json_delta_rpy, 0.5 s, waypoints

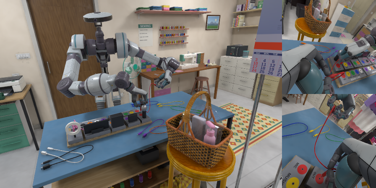R 624 251 103, 4 5 -100, -26 96 4, 0, tips 24 48 134, 28 69 136, 9 55 84. L 476 403 192, -7 -80 -60, -97 -9 22, 0, tips 24 -44 133, 27 -68 136, 9 -56 79. Base. Camera 1617 83 576, -92 16 -35, 19 98 -4

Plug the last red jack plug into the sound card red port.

{"right": {"position": {"x": 3.6, "y": 0.0, "z": -10.3}, "rotation": {"roll": 3.0, "pitch": 1.0, "yaw": 0.1}, "thumb": {"thumb_x": 0.0, "thumb_y": 3.2, "thumb_z": -1.3}, "index": {"index_x": -0.2, "index_y": -3.0, "index_z": -1.4}, "middle": {"middle_x": 0.0, "middle_y": 0.0, "middle_z": -0.7}}, "left": {"position": {"x": 0.2, "y": -0.3, "z": 0.2}, "thumb": {"thumb_x": -0.3, "thumb_y": -5.2, "thumb_z": -2.2}, "index": {"index_x": 1.1, "index_y": 6.1, "index_z": -3.4}, "middle": {"middle_x": 0.0, "middle_y": 0.0, "middle_z": 0.4}}, "base": {"forward": -0.1, "left": 0.5, "turn_left": 0.0}}
